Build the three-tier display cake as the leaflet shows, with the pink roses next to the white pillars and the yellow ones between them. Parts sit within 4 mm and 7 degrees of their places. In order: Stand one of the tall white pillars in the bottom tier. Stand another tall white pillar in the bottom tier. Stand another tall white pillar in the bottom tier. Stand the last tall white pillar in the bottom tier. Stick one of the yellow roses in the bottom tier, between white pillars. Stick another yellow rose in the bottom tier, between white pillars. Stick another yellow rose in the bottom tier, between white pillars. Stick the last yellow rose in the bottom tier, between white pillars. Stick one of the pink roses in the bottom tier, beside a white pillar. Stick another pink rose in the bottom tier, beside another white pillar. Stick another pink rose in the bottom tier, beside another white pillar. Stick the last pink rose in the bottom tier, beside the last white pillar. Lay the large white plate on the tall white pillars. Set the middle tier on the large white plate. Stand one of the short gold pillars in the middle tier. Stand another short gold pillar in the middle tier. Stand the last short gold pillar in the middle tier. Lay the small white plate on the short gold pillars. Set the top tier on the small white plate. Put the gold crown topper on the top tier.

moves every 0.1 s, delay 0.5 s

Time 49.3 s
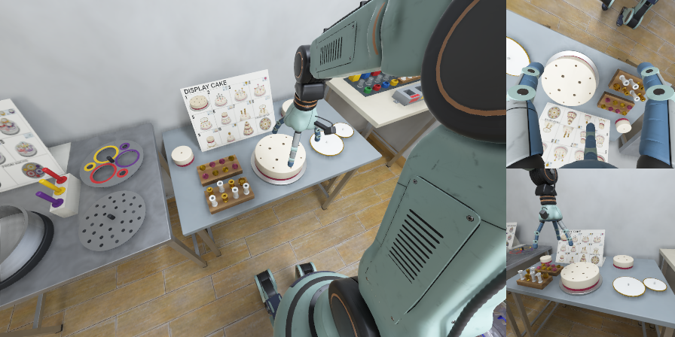C555 R533618352500600501404500472142t500418647i571541647m429541647e547515274

hold
hold
hold
hold
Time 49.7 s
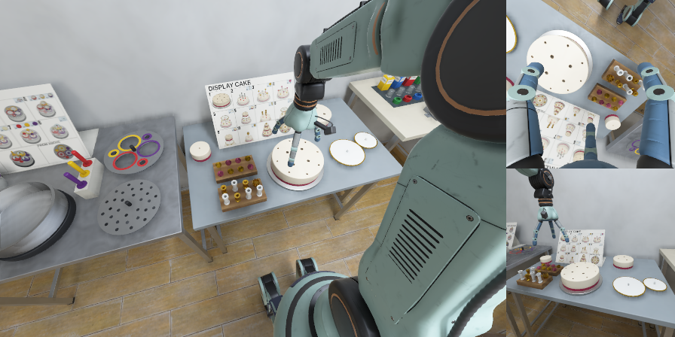C555 R533618351500600500404500472142t500418647i571541647m429541647e546515275

hold
R496505498
R492510497t500505500i495497500m505497500
R487517494t500512500i490494500m510494500
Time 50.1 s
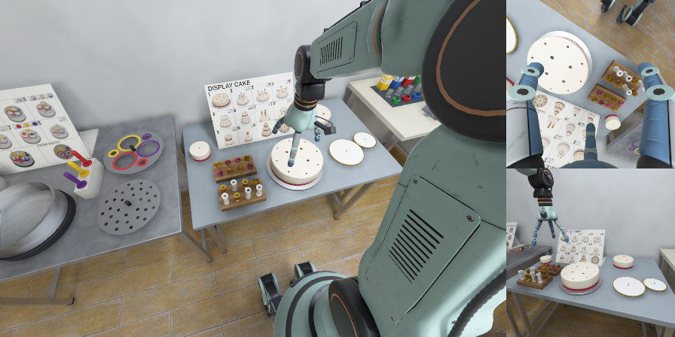C555 R533618352500600501404500472142t500418647i571541647m429541647e546515275

R483523492t500511500i490494500m510494500
R478530490t500509499i491495499m509495499
R474536488t500506500i491495500m509495500
R473538488t500505500i490495500m510495500
R473538488t500506500i490494500m510494500
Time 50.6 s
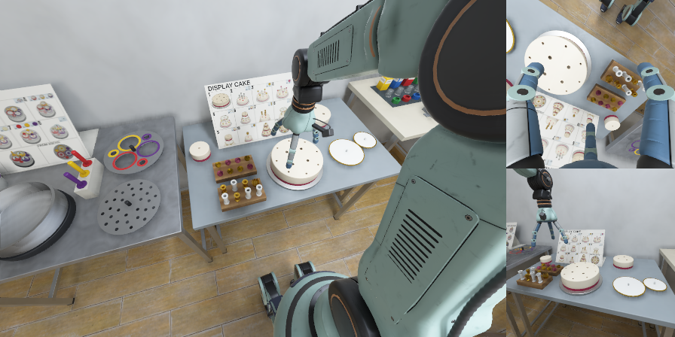C555 R532620351500600500404500472142t500420647i569540647m431540647e545515276

R473539488t500507500i490494500m510494500
R475539488t500508500i490494500m510494500
R480535490t500508500i490494500m510494500
R485528493t500508500i490494500m510494500
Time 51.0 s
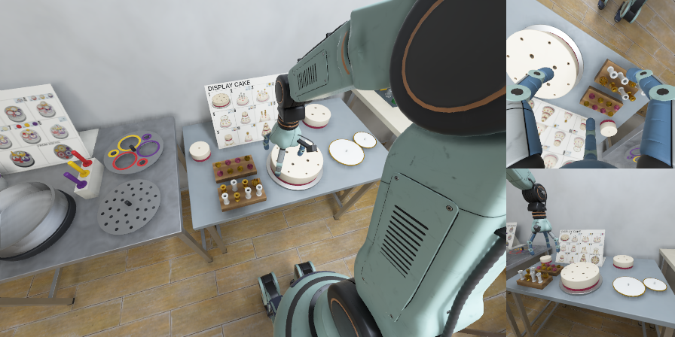C555 R523633346500600500404500472115t500433647i556532647m444532647e542517280

R490522496t500509500i490494500m510494500
R495515498t500509500i489494500m511494500
R498507499t500511500i489494500m511494500
Rt500512500i495497500m505497500
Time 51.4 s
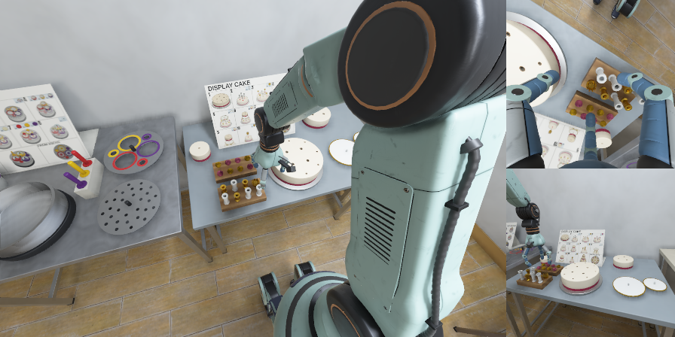C555 R511650341500600500404500472090t500442647i544525647m456525647e535523288

Rt500512500i495497500m505497500
Rt500512500
Rt500504499i492495498m508495498
Rt500514495i480488491m520488491
